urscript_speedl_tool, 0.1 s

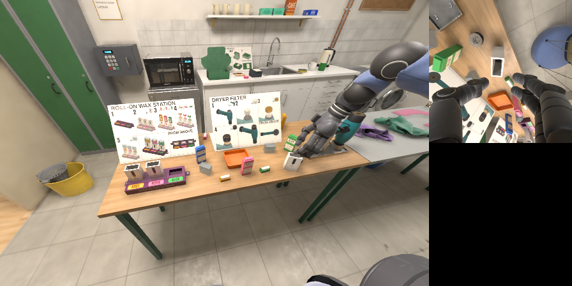R 371 408 473, -30 95 10, -30 1 -95, 45, tips 0 -35 176, 15 33 178, -15 33 178. Base. Head -8 39. Camera 560, 0 63 78, 100 1 0

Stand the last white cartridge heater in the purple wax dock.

speedl(in_tool([0.074, -0.029, 0.005, 0.00, 0.00, 0.00]), a=5)
rq_move(179)
set_thumb([0.000, 0.000, 0.000])
set_index([0.000, 0.000, 0.000])
set_middle([0.000, 0.000, 0.000])
set_base([0.000, 0.000, 0.00])
set_head([0.00, 0.00])
